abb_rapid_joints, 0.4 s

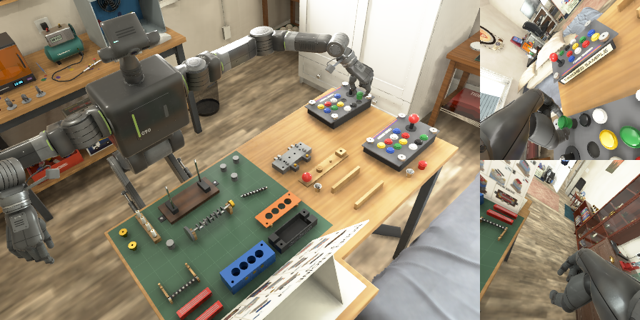R joints 112 100 -75 124 80 -86 40, 369 -459 994, 0 0 -100, 95 -30 0, 19, tips 14 23 124, 15 71 126, 6 43 74, -10 41 66, -22 39 60. L joints 92 93 -79 70 85 -55 -11, 422 736 892, -5 19 -98, -97 -25 0, 12, tips 15 -28 124, 15 -66 125, 6 -45 65, -10 -41 58, -21 -41 53. Torso joints 193. Base. Camera 1084 -319 1735, -59 39 -70, 63 77 -10
T_ROB_R: MoveAbsJ [111.7,100.5,-75.3,124.5,79.6,-86.0,39.7], vmax, fine, tool0;
T_ROB_R: g_MoveTo 18.8;
T_ROB_R: Set_thumb [14.4,23.3,123.8];
T_ROB_R: Set_index [15.2,71.0,125.5];
T_ROB_R: Set_middle [6.5,43.3,73.8];
T_ROB_R: Set_ring [-9.7,40.6,65.6];
T_ROB_R: Set_little [-21.6,39.1,59.6];
T_ROB_L: MoveAbsJ [91.5,92.7,-79.4,69.7,84.7,-55.5,-11.3], vmax, fine, tool0;
T_ROB_L: g_MoveTo 12.4;
T_ROB_L: Set_thumb [15.4,-27.8,124.3];
T_ROB_L: Set_index [15.3,-65.8,125.3];
T_ROB_L: Set_middle [6.2,-44.6,64.5];
T_ROB_L: Set_ring [-9.6,-40.8,58.0];
T_ROB_L: Set_little [-21.4,-40.6,52.5];
Set_torso [192.7];
Set_base [0.0,0.0,0.0];

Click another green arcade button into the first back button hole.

T_ROB_R: g_MoveTo 18.7;
T_ROB_R: Set_thumb [14.6,23.9,123.9];
T_ROB_R: Set_index [15.0,70.3,126.3];
T_ROB_R: Set_middle [6.4,43.3,73.9];
T_ROB_R: Set_ring [-9.8,40.4,65.1];
T_ROB_R: Set_little [-21.4,39.7,59.1];
T_ROB_L: MoveAbsJ [90.9,93.0,-79.8,70.6,83.8,-54.3,-10.4], vmax, fine, tool0;
T_ROB_L: g_MoveTo 0.0;
T_ROB_L: Set_thumb [16.0,-34.7,122.9];
T_ROB_L: Set_index [16.0,-59.2,123.8];
T_ROB_L: Set_middle [6.1,-44.6,64.3];
T_ROB_L: Set_ring [-10.6,-42.7,57.1];
T_ROB_L: Set_little [-21.1,-40.6,52.3];
Set_base [-0.1,-0.1,0.0];
